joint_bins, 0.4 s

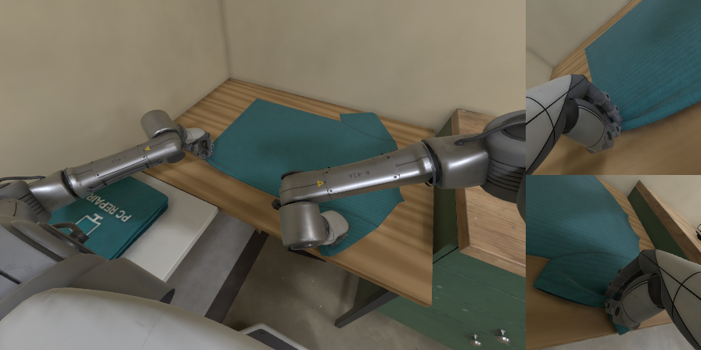R joints 89 15 -100 109 -122 98 -31, 444 11 16, 3 -2 -100, 84 -55 4, 0, tips 19 49 130, 25 63 134, 6 62 133, -11 61 131. L joints 3 65 -16 113 41 -55 33, 565 486 16, 3 0 -100, -100 3 -3, 0, tips 19 -51 128, 25 -64 134, 6 -64 133, -11 -64 131. Torso joints 698. Base. Head 26 49. Camera 125 37 594, 59 28 -75, 43 -90 0

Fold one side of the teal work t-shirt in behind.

128 130 128 128 128 127 126 0 129 136 122 127 122 125 128 124 127 128 126 128 131 127 127 126 129 128 127 0 129 126 127 128 130 127 128 131 128 128 131 128 128 128 128 128 128 128
